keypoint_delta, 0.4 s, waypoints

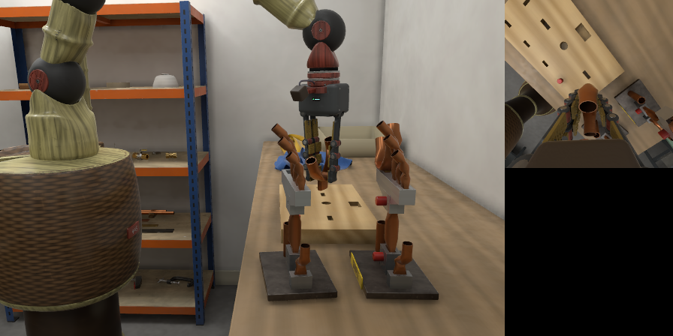R 144 197 839, 2 100 1, 75 -1 -66, 31. Camera 345, 0 22 98, 100 2 0

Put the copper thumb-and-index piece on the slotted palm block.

R479469468533500485463500511
